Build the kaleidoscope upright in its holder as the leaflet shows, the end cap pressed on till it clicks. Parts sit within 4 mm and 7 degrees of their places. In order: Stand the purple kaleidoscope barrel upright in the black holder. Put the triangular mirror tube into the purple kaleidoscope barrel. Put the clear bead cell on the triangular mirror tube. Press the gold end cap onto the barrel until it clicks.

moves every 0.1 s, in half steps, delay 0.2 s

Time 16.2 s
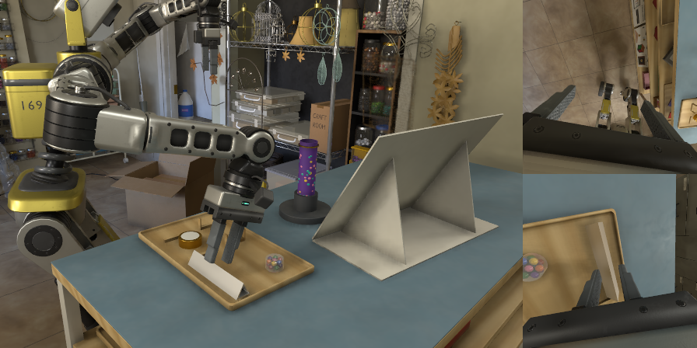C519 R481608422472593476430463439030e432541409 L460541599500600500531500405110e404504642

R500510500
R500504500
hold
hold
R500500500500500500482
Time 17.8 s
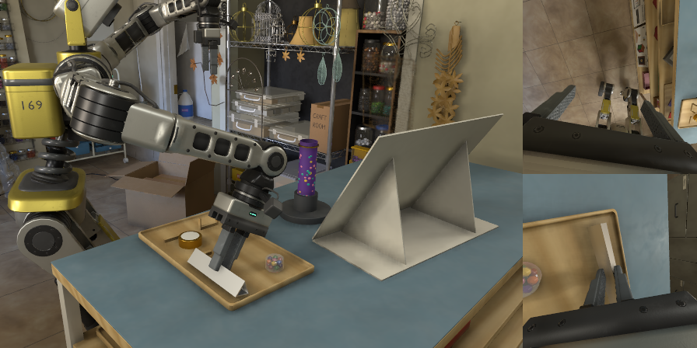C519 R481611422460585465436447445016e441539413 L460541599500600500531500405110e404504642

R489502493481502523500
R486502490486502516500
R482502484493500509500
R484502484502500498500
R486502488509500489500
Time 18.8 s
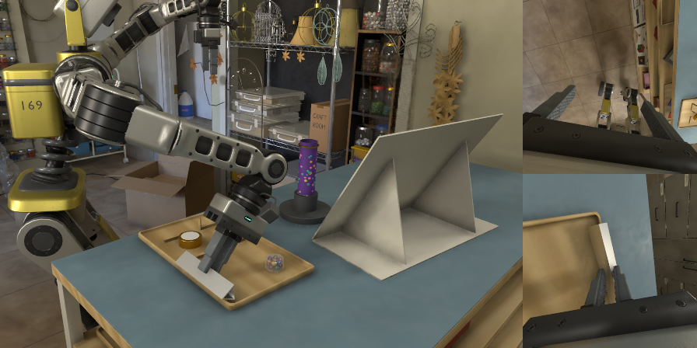C519 R477611418454580461439440448014e442539414 L460541599500600500531500405110e404504642

hold
hold
R500500500500500500527
hold
hold
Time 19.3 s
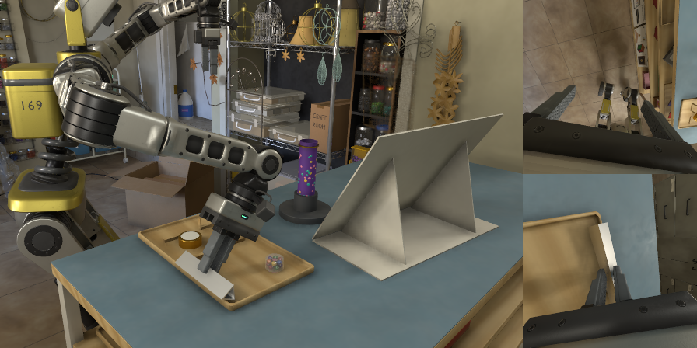C519 R477610418457583464437444446018e438540412 L460541599500600500531500405110e404504642

hold
R502500498502500498500
R505502493505500493500
R510502488510500486500
R514502482516500482500
R517502475519500477500
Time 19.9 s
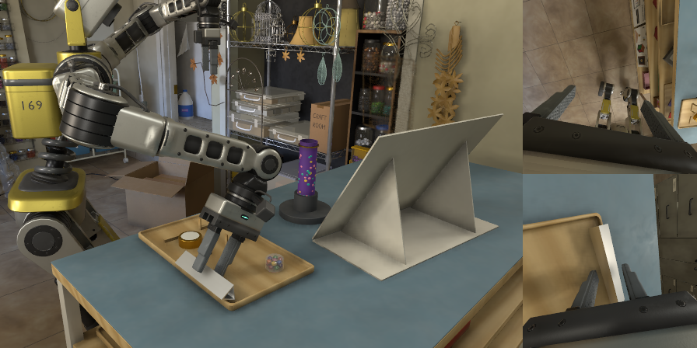C519 R477611417459584465436446445041e437540411 L460541599500600500531500405110e404504642

R520504473521500475500
R520504473523500475500
R520504471523500475500
R518504471521500475500
R517506475520500473500
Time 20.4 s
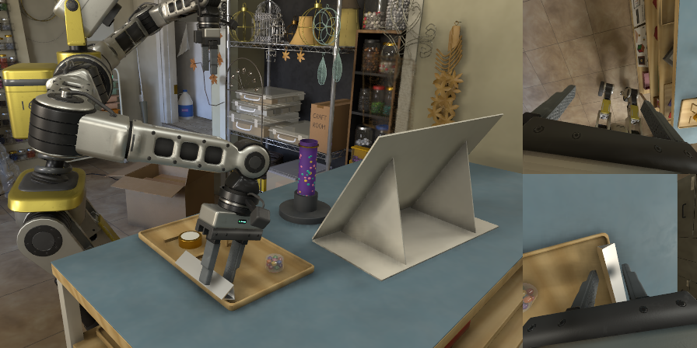C519 R482611411478596482427471438041e425543407 L460541599500600500531500405110e404504642

R515506480521500475500
R512508482519500477500
R508508485514500482500
R505508491509500489500
R504504497
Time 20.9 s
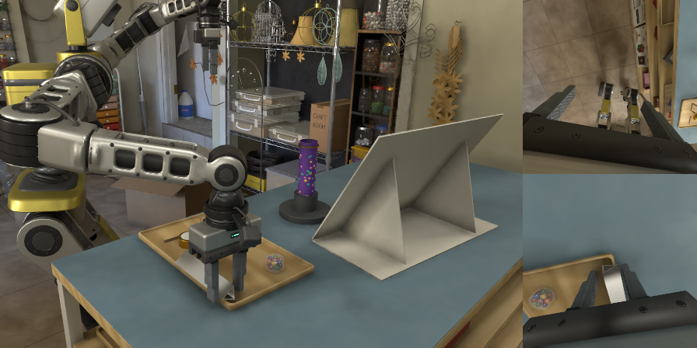C519 R486613405501600501424501435041e415546405 L460541599500600500531500405110e404504642

hold
hold
R498500500500500500460
hold
hold
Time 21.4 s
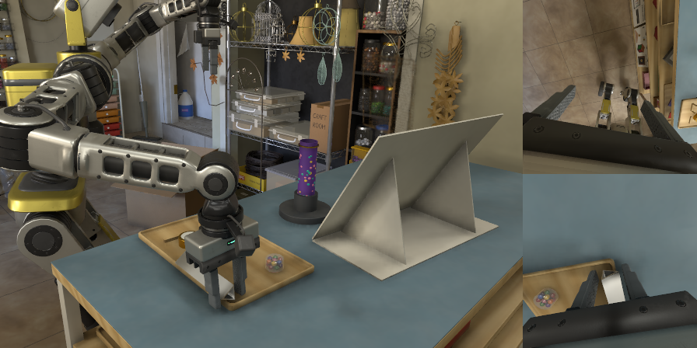C519 R487614404506600505424508435041e413547405 L460541599500600500531500405110e404504642

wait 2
R500496500
R500488500
R502472502498500498500
R507456505497500496500e494510501
R514440514493498491500
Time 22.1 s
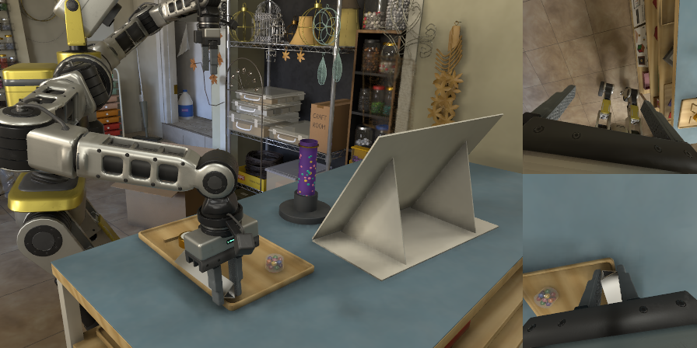C519 R487613404506600505424508435025e412547405 L460541599500600500531500405110e404504642

R523426523488496486500
R531418534483496482500
R539416545483494478500
R542418553481494476500
R544418556478494475500e529492502
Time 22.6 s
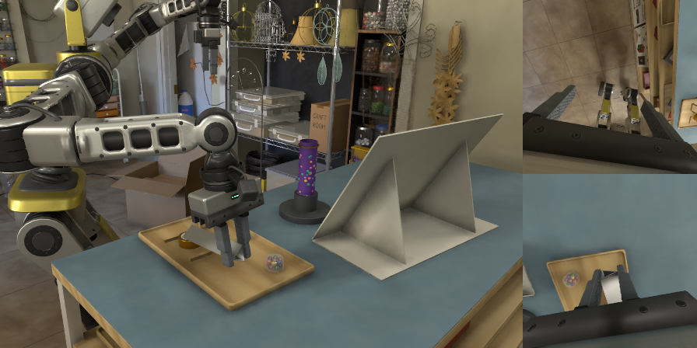C519 R492596409517599496427510433025e411548405 L460541599500600500531500405110e404504642

R545420560478494473500e535490503
R543420563478494473500e539486505
R540424567478494475500e547480507
R540426569478494473500
R540428571478494473500
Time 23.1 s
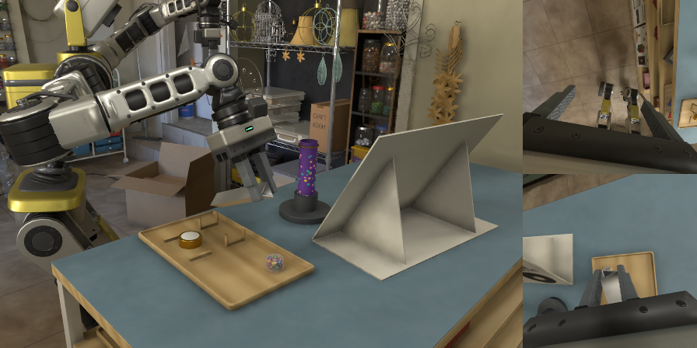C519 R503573424540589478433512427025e419545406 L460541599500600500531500405110e404504642

R539428573478494473500
R537432578478492473500
R533436580476492471500
R531438580476494471500
R531440580478494473500
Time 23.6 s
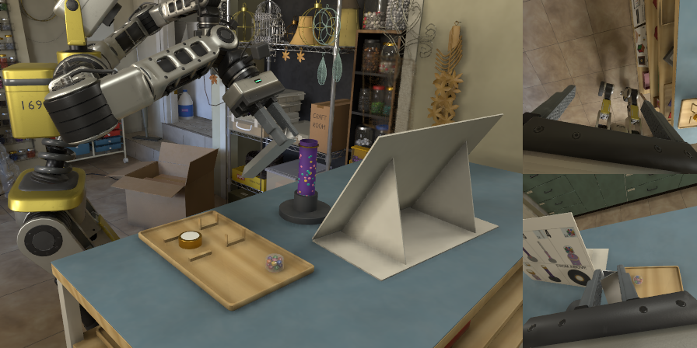C519 R514554444563569465441512420025e435536411 L460541599500600500531500405110e404504642

R532444582478494473500
R530448585476494471500e564460556
R526454587476492471500
R524456587476492471500
R524466585478494473500e551460574
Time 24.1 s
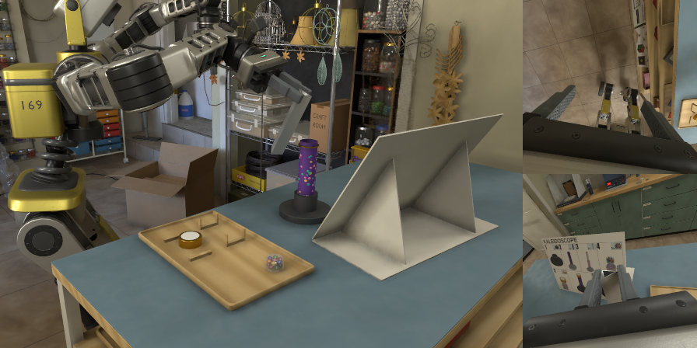C519 R522538467580541456449509415025e454526424 L460541599500600500531500405110e404504642

R524476584478494473500e539444577
R518484574480494474500e529446575
R515494563483494480500e519454566
R510502543488496488500e513468551
R506504525493498491500e509482533
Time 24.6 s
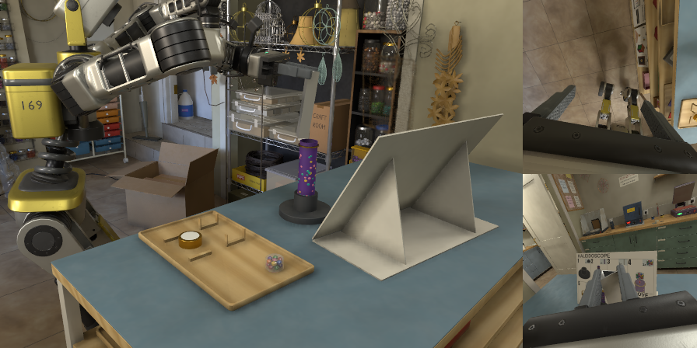C519 R529530489589510456455503411025e466514443 L460541599500600500531500405110e404504642

R502504512
R501502504498498498500
hold
R498500498500500500500
hold
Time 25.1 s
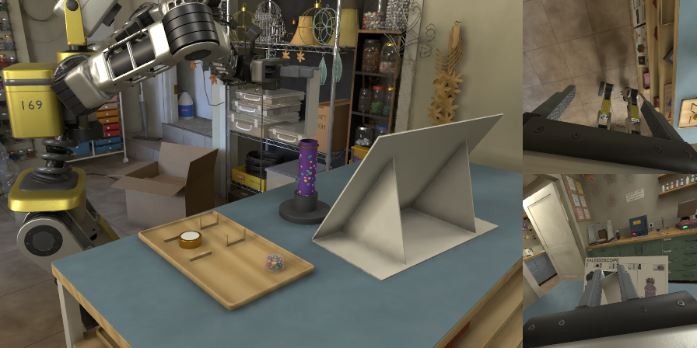C519 R530530496590500457457500410025e469510451 L460541599500600500531500405110e404504642

R500500500
R500504500
R500510500e499492506
R500518500502500500500e497488510
R500526500e503500510
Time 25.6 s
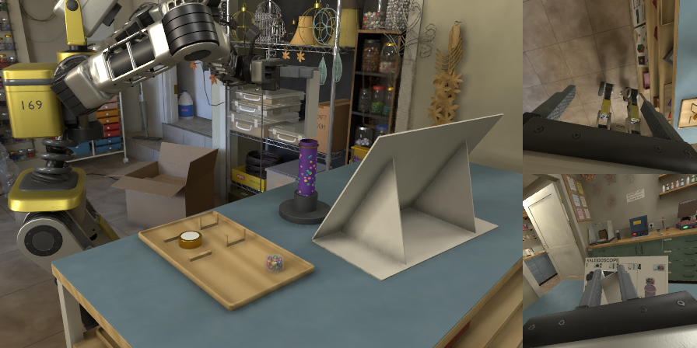C519 R530531496590500457457500410025e469510451 L460541599500600500531500405110e404504642

R500540500e509512509
R500554500
R500568500
R500578500
R500586500
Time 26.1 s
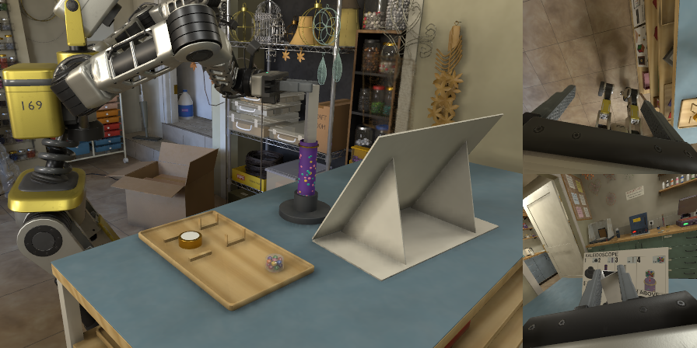C519 R530540496590500457457501410025e470511454 L460541599500600500531500405110e404504642

R500586500
R500574500500500502500
R500558500
R500536500
R500518500
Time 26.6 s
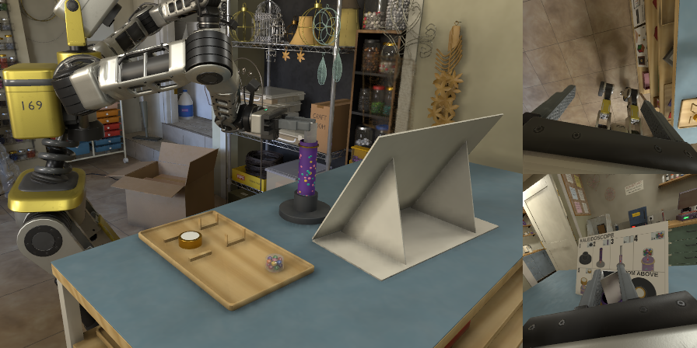C519 R530561496590500457457501410025e476522459 L460541599500600500531500405110e404504642

R500506500
hold
hold
R500500500500500500524
hold
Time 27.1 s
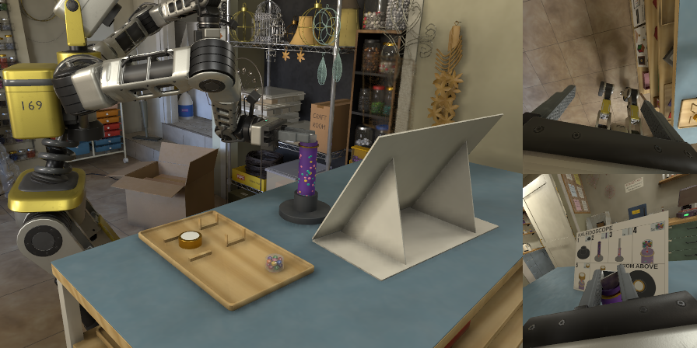C519 R530567496590501457457501410025e477525461 L460541599500600500531500405110e404504642

hold
hold
R496498501
R492496503
R485492506504504499500e500484516
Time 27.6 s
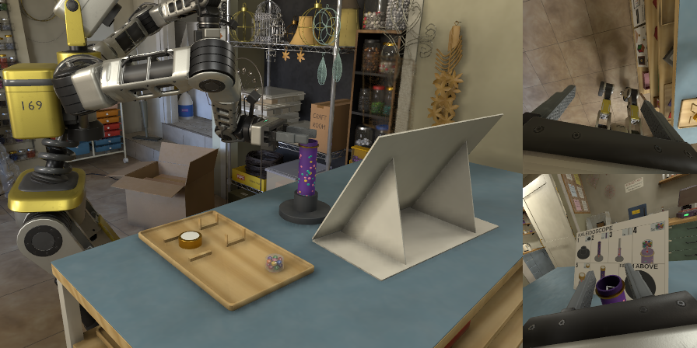C519 R530567496590501457457501410049e477525461 L460541599500600500531500405110e404504642

R475488510508508501500e501480522
R465486513514512502500e497458539
R457488508521516503500e490434558
R451490499523522503500e487438550
R450496489527524504500e486456530
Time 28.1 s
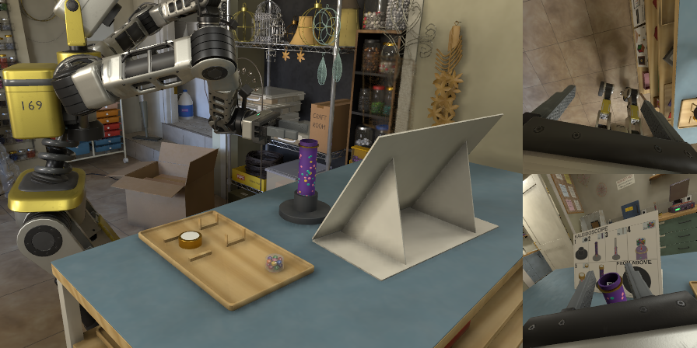C519 R523564498587505452452508413049e477519466 L460541599500600500531500405110e404504642

R455504480529524504500e489472508
R461510469529526504500e492484487
R468514462529526504500e494496469
R474518457529526504500e496506454
R479520454529524504500e494510446
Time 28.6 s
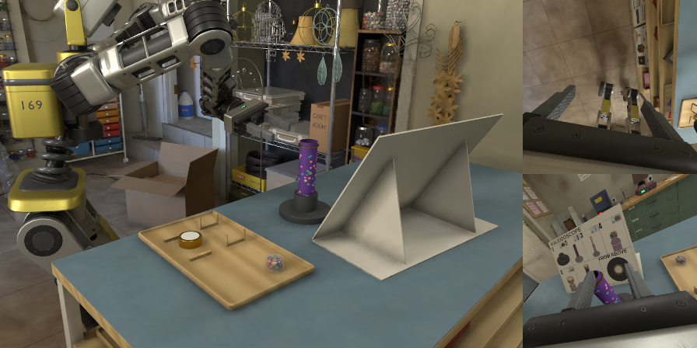C519 R511565493574522437433526430049e473508472 L460541599500600500531500405110e404504642

R485520452529524504500
R489522451529526504500
R491524451529526504500
R493524450529524504500
R493524452529524504500
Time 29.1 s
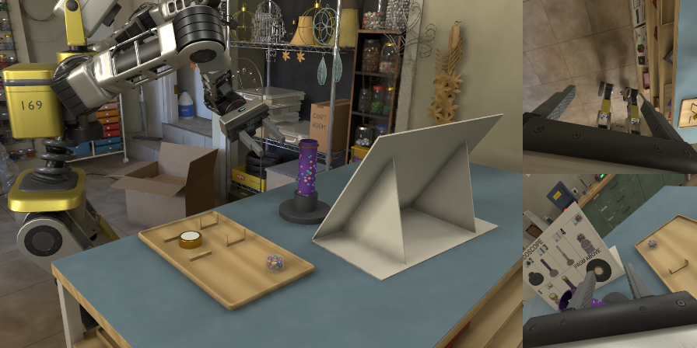C519 R507570480557543430418539457049e471511457 L460541599500600500531500405110e404504642

R495524452529524504500
R497526452529524504500
R497526452529524504500
R498526454529524504500
R500526454529524504500
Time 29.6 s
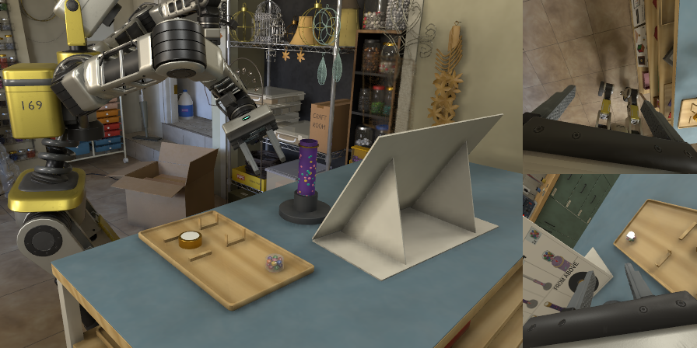C519 R505577467539564434410543488049e465516440 L460541599500600500531500405110e404504642

R500526454529524502500
R500528454529524502500
R502528455527524504500
R504528455527524504500
R502530455529524504500
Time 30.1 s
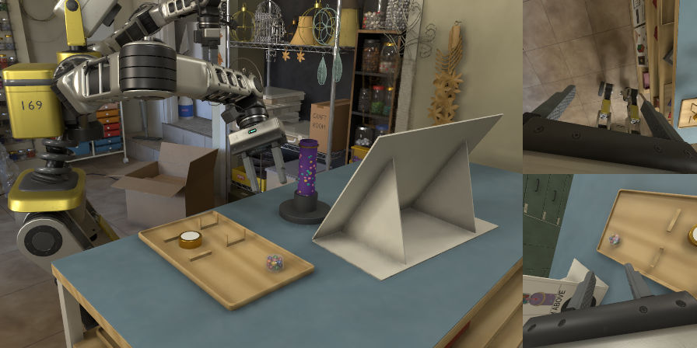C519 R505585454523582447410539521049e455524425 L460541599500600500531500405110e404504642

R502530457529524504500
R504532457529524504500
R504534457529524504500
R502534459529524504500
R503534463529524502500
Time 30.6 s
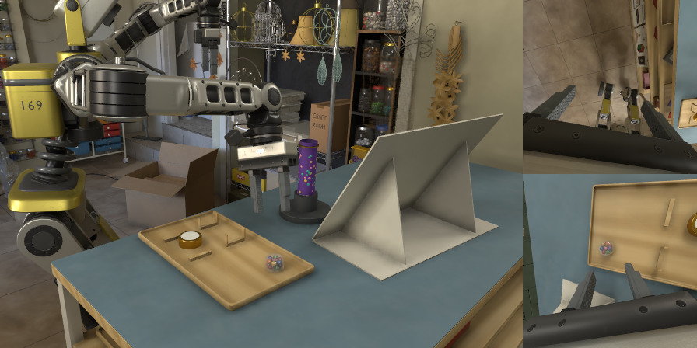C519 R506593442509594467417525550049e446532417 L460541599500600500531500405110e404504642

R505538465529524502500
R504538469527524504500
R503534475523520503500
R502528484518516501500
R503520492512510500500
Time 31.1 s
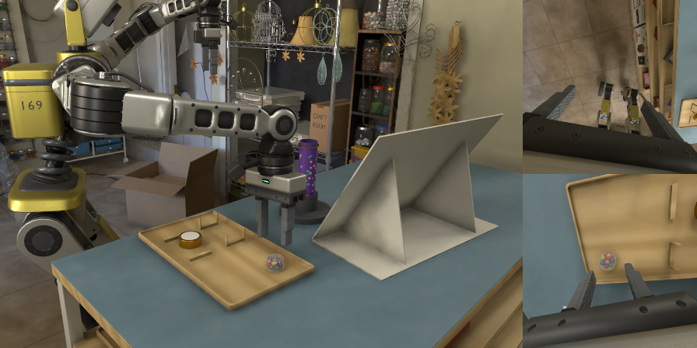C519 R507603433501600492430506571049e440536413 L460541599500600500531500405110e404504642

R501512496506506501500
hold
hold
hold
R500506500
R500514500
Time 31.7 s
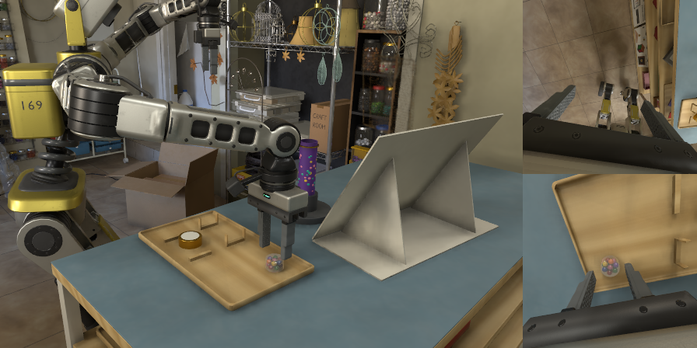C519 R507607431500600500436500576049e439537412 L460541599500600500531500405110e404504642

R500518500
R500520500
R500516500
R500512500
hold
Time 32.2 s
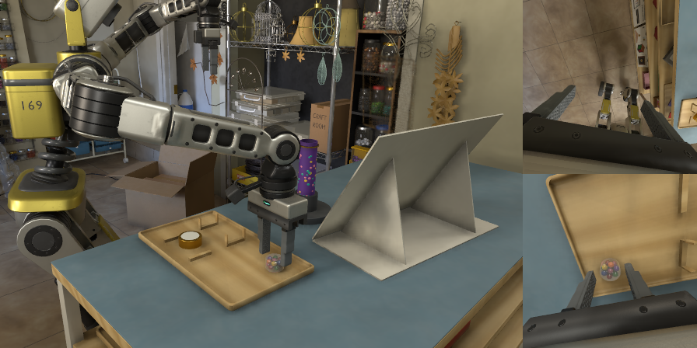C519 R507611431500600500435500576049e440538413 L460541599500600500531500405110e404504642

hold
hold
R500500500500500500460
R500500500500500500460
R500500500500500500460
R500500500500500500490
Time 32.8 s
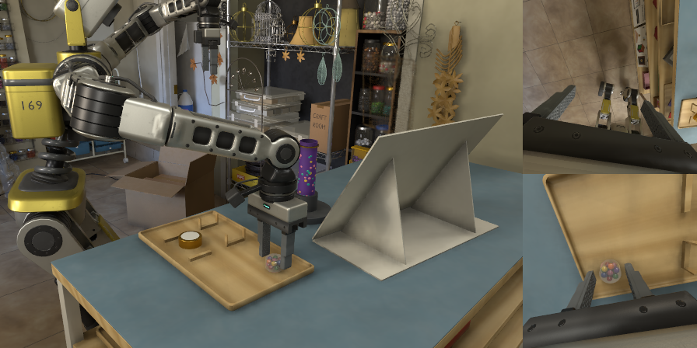C519 R507612431500600500435500576049e440538413 L460541599500600500531500405110e404504642

R500496502500500500490
R500490502500498500490
R503476508
R504460518500496500500
R511446533500494500500
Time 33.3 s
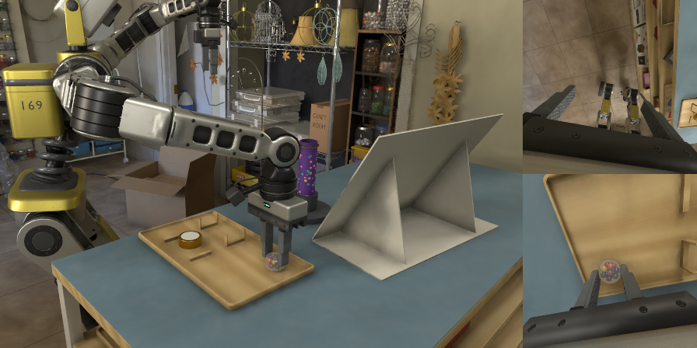C519 R508611431500600500435500576034e440538413 L460541599500600500531500405110e404504642

R515434546500492500500
R521428562500490500500
R524428573500488500500
R525430579500488502500
R526432583500486500500
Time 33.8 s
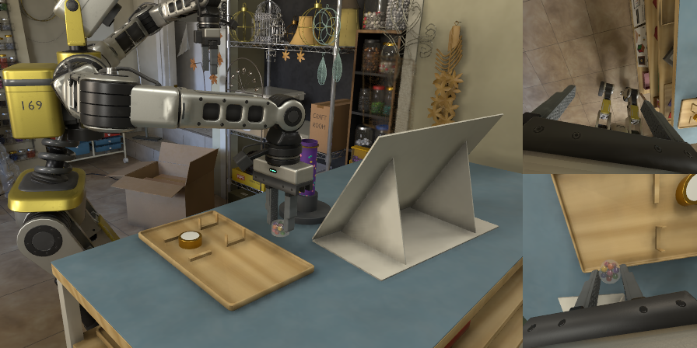C519 R511596441500600500430500572034e444534415 L460541599500600500531500405110e404504642

R526434585500486500500
R526438585500488500500
R528440587500488500500
R529440589500488500500
R529444589500488500500
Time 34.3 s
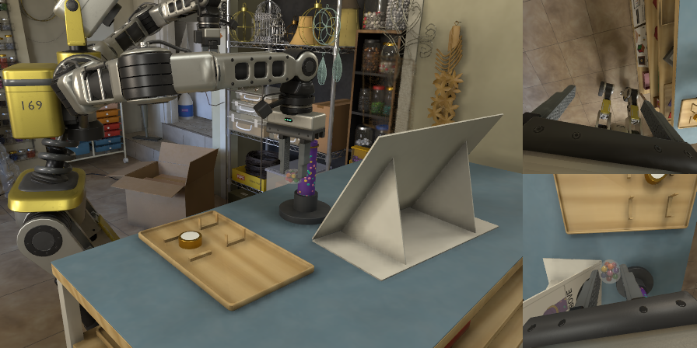C519 R518577464500600500422500563034e457525426 L460541599500600500531500405110e404504642

R529450591500488500500
R528460587500488500500
R525470575500490500500
R518482558502492500500
R511494539502494500500
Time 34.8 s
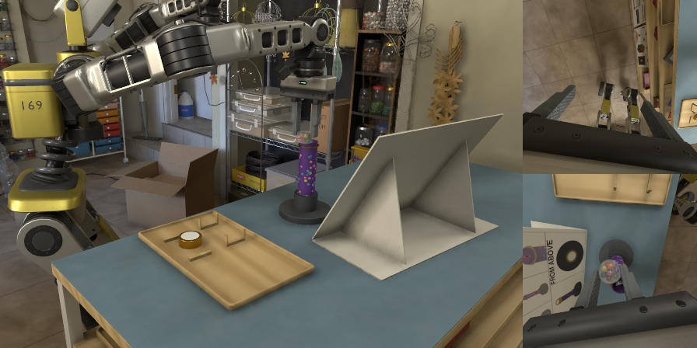C519 R526563488500600499415500553034e469517446 L460541599500600500531500405110e404504642

R507500521500496498500
R503500510
hold
hold
hold
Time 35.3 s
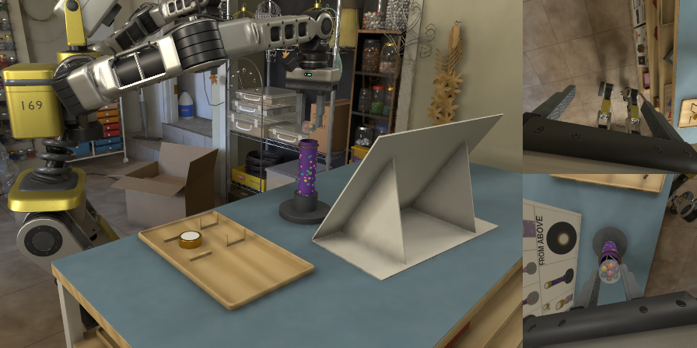C519 R528561498500600499413500549034e472515454 L460541599500600500531500405110e404504642

hold
R500504498
R502510498
R502518498
R502522500
R500524500
R500524500
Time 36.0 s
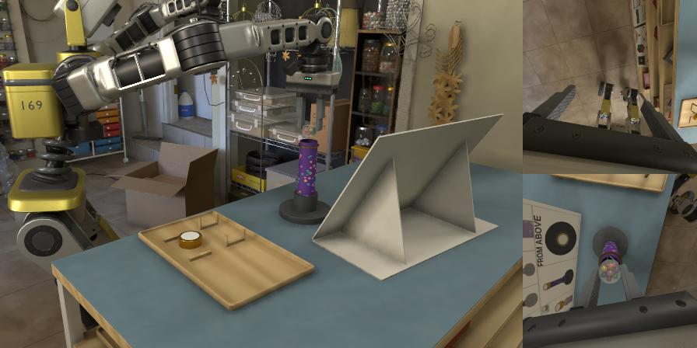C519 R529563498500600499413500549034e472516454 L460541599500600500531500405110e404504642

R500520498502500502500
R500516500
R500512500500500500500
R500508500
R500504500
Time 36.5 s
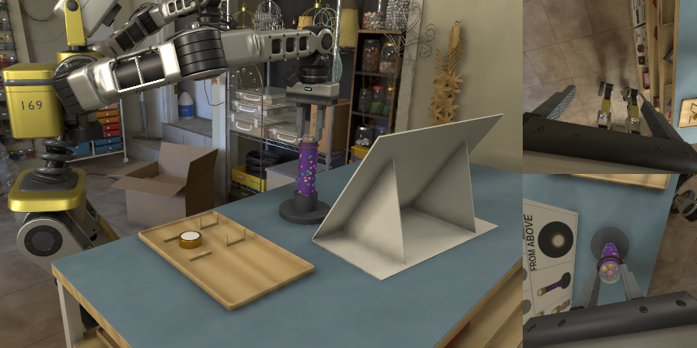C519 R529569498500600500413499549034e473519453 L460541599500600500531500405110e404504642

hold
hold
hold
R500500500500500500528
hold
hold
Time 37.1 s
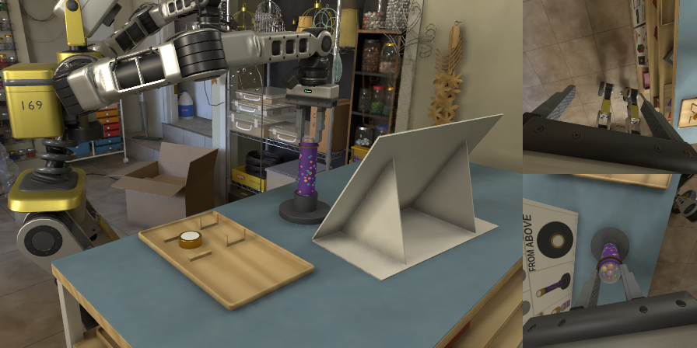C519 R529570498500600500413500549038e473519453 L460541599500600500531500405110e404504642

hold
R500496500
R500492500
R493486495500498500500e495490495
R480484489500494500500e487484482
R464488477500490500500e480492460
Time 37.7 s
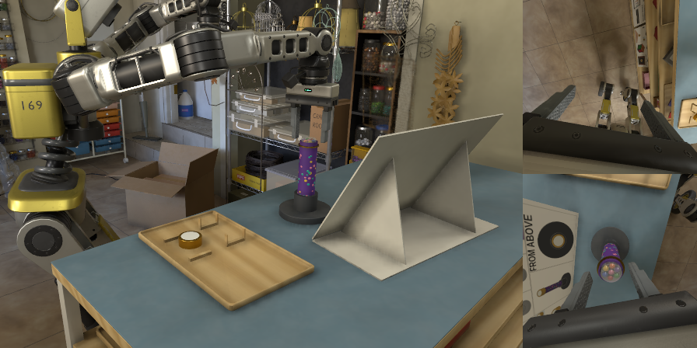C519 R529569498500600500413500549062e473519453 L460541599500600500531500405110e404504642

R451496466500486500500e472502443
R439510456500482500500e464510430
R426524450500480500500e455520422
R422534446500478502500e448528420
R422542446500478502500e445534425
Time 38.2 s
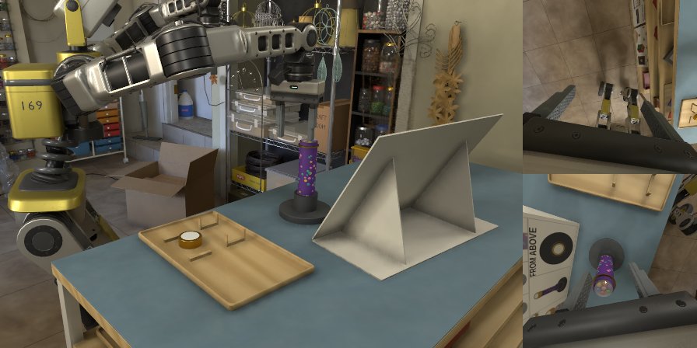C519 R518568490500600500408500540062e466518441 L460542599500600500531500405110e404504642

R422546448500478502500
R422550448500476500500
R424552448500476500500
R424552450500478502500
R427552452498478502500
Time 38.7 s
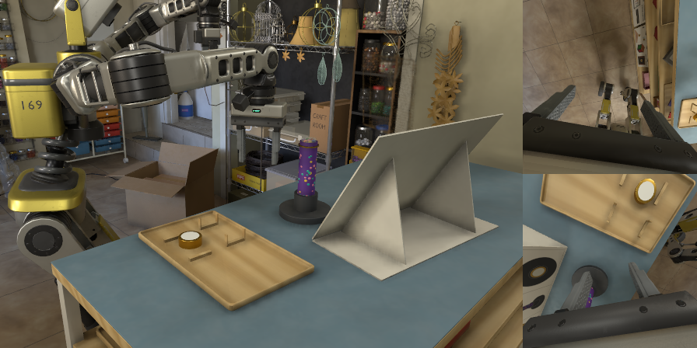C519 R497579476501600500402501519062e451528421 L460541599500600500531500405110e404504642

R427556452498478502500
R429558451500478500500
R431560453500478500500e410550474
R440560460500480500500
R451554468500482502500
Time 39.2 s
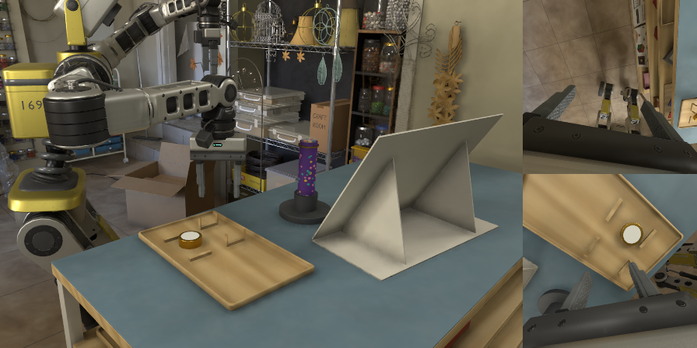C519 R477594463500600500400500498062e429541408 L460541599500600500531500405110e404504642

R464544475498486502500
R478532485498490500500
R487518492
R494508497500498500500
hold
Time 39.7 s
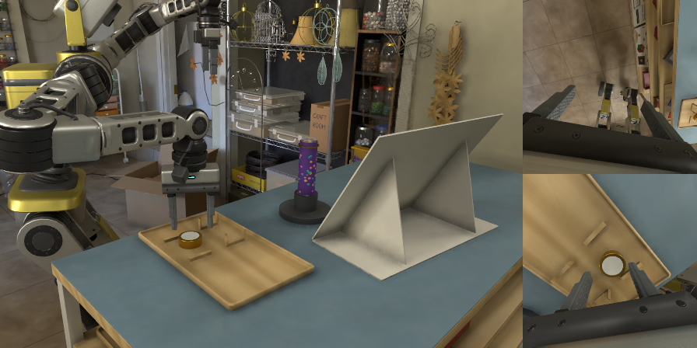C519 R465607455500600500401500483062e413548405 L460541599500600500531500405110e404504642

hold
hold
R502506500
R502514500
R500520500
R500522500500502502500
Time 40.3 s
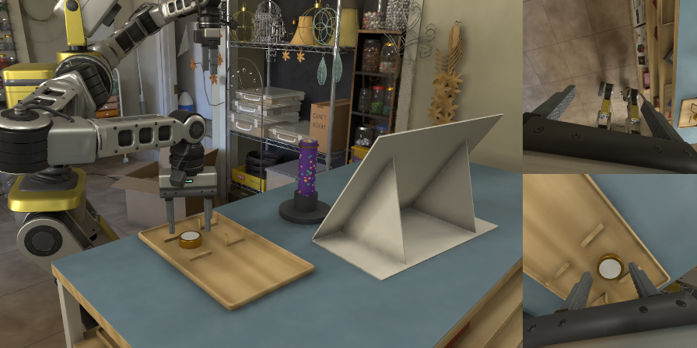C519 R464608454500600500402500482062e412548405 L460541599500600500531500405110e404504642

R502518500
R502512500
R500506500
hold
hold
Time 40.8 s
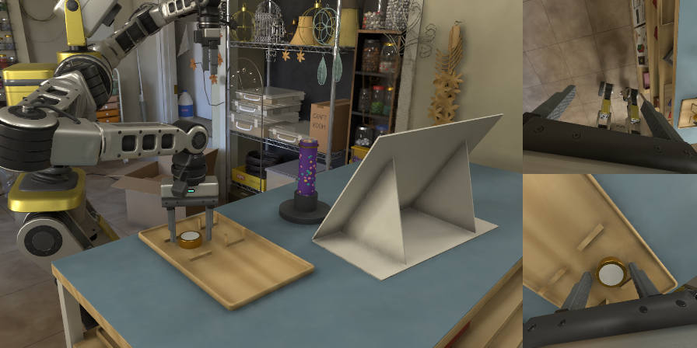C519 R465613454499600500401499483062e413547405 L460541599500600500531500405110e404504642

R500500500500500500460
R500500500500500500460
R500500500500500500460
R500500500500500500490
R500496500500500500490
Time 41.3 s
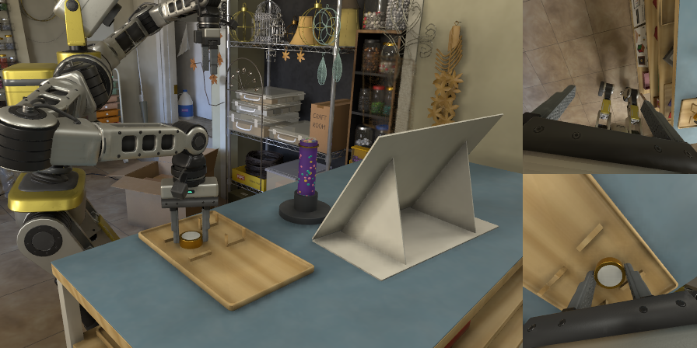C519 R465613454499600500401499483048e413547405 L460541599500600500531500405110e404504642

R500490500500500500490e496508501
R505478503
R514464510
R527450518
R540440527
R551434533
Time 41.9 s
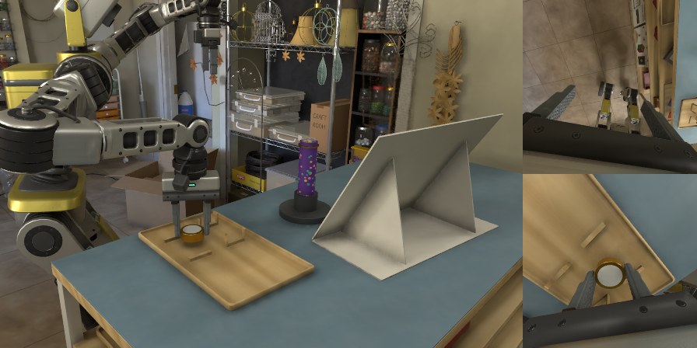C519 R466609455499600500401499483048e414548405 L460541599500600500531500405110e404504642

R560432540
R567434547
R571436549
R571438549e576448540
R571442549e571444547
